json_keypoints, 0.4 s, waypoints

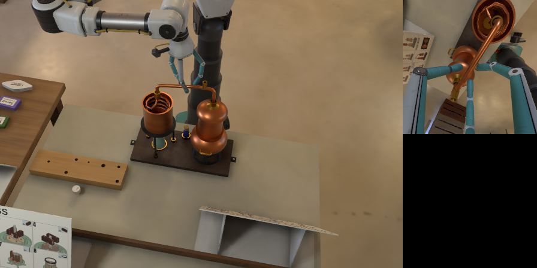R 314 -194 383, 9 15 -98, -89 46 -2, 34, tips 0 -24 199, 20 12 199, -20 12 199. Base. Camera 1236 -505 1365, -57 23 -79, 31 95 6
{"arm": {"points": [302.5, -211.7, 501.1, 337.9, -206.6, 383.4, 289.7, -181.9, 382.5], "thumb": [0.0, -23.7, 199.3], "index": [20.1, 12.0, 199.5], "middle": [-19.8, 12.2, 199.5]}, "base": [0.0, 0.0, 0.000]}

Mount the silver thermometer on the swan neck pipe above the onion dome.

{"arm": {"points": [302.9, -214.8, 530.5, 343.8, -212.4, 412.8, 284.7, -181.3, 411.9], "thumb": [0.0, -30.7, 199.3], "index": [26.2, 15.7, 199.6], "middle": [-26.3, 15.7, 199.5]}, "base": [0.0, -0.2, 0.000]}
